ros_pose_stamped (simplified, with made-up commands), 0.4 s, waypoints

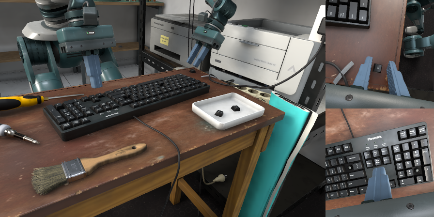R 459 -141 73, 30 0 -96, -2 -100 0, 0. L 396 265 39, -9 -51 -86, -98 18 -1, 28. Base. Camera 921 -359 289, -64 60 -49, 65 75 7
right_pose: {position: {x: 0.4586, y: -0.1408, z: 0.0732}, orientation: {x: 0.989, y: -0.008, z: 0.150, w: 0.001}}
right_gripper: {position: 0.0000}
left_pose: {position: {x: 0.3957, y: 0.2655, z: 0.0394}, orientation: {x: 0.616, y: -0.741, z: 0.173, w: 0.203}}
left_gripper: {position: 0.0280}
base: {forward: 0.0000, left: 0.0000, turn_left: 0.000}

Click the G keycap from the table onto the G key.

right_pose: {position: {x: 0.4586, y: -0.1408, z: 0.0730}, orientation: {x: 0.989, y: -0.008, z: 0.149, w: 0.001}}
left_pose: {position: {x: 0.3957, y: 0.2657, z: 0.0198}, orientation: {x: 0.613, y: -0.743, z: 0.172, w: 0.204}}
